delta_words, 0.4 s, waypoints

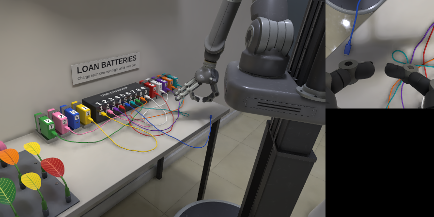R 228 512 1109, -8 100 -2, -99 -8 -10, 14, tips 0 -20 158, 30 125 157, 0 18 160, -30 123 158. Base. Camera 608, 4 46 89, 100 -8 0

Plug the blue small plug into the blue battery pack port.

R right 64 down 19 away 7 cw 9 tipright 1 close 1t500500500i500500500m500501500r500503498
